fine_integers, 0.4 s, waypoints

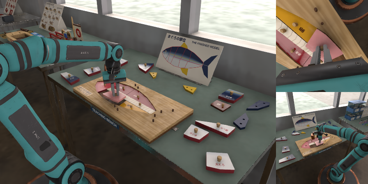R 426 -26 66, 0 0 -100, -72 69 0, 11. Base. Camera -371 -709 663, 72 49 -49, 55 -83 -3
42588,-2576,6586,12312,-28871,14,1083,0,0,0

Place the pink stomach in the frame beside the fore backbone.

42687,-2267,6010,12621,-28788,-49,0,16,-6,1
